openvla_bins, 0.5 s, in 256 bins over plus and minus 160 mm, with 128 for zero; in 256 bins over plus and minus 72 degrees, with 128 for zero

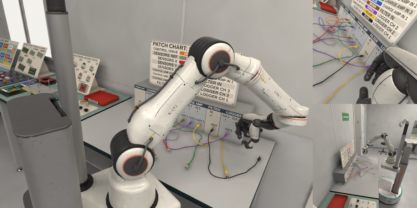R 386 173 1046, -21 82 53, -15 -56 82, 6, tips 24 47 155, 25 87 157, 9 62 105, -14 57 94, -30 55 84. Base. Camera 705, 3 -91 -41

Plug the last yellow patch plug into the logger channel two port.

106 173 120 120 71 99 12 128 128 128 128 128 128 128 128 128 128 128 128 128 128 128 128 128 128
